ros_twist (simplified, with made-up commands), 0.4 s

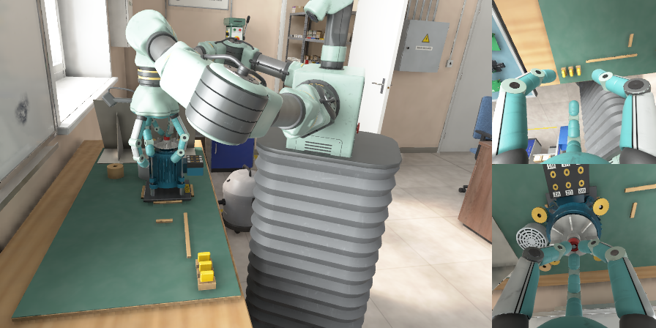R 538 16 241, 0 0 -100, 13 99 0, 12, tips 0 -13 147, 14 8 147, -12 7 147. L 329 411 317, 0 0 -100, 79 -62 0, 59, tips 0 38 147, 33 -19 146, -33 -19 146. Base. Camera -54 1015 576, 27 -89 -36, -95 -31 6

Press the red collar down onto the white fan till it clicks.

right_twist: {linear: {x: 0.000, y: 0.000, z: 0.000}, angular: {x: 0.00, y: 0.00, z: 0.00}}
right_gripper: {position: 0.000}
right_thumb: {thumb_x: 0.000, thumb_y: 0.013, thumb_z: -0.005}
right_index: {index_x: -0.014, index_y: -0.009, index_z: -0.007}
right_middle: {middle_x: 0.016, middle_y: -0.012, middle_z: -0.007}
left_twist: {linear: {x: 0.000, y: 0.000, z: 0.000}, angular: {x: 0.00, y: 0.00, z: 0.00}}
left_gripper: {position: 0.060}
left_thumb: {thumb_x: 0.000, thumb_y: 0.000, thumb_z: 0.000}
left_index: {index_x: 0.000, index_y: 0.000, index_z: 0.000}
left_middle: {middle_x: 0.000, middle_y: 0.000, middle_z: 0.000}
cmd_vel: {linear: {x: 0.000, y: 0.000}, angular: {z: 0.000}}
